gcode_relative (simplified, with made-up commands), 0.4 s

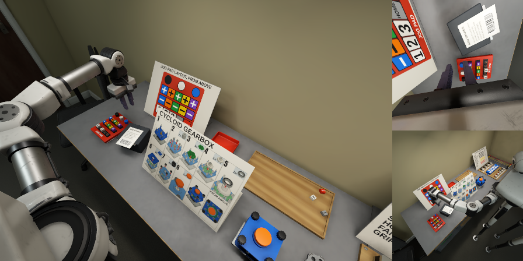R 639 452 190, 1 -1 -100, -100 -9 -1, 25. Base. Camera 336 -193 727, 53 42 -74, 64 -77 2

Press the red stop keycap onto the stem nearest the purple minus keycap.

G91 G1 X64.0 Y-85.8 Z31.7 A0.3 B0.1 C5.0 S25.3
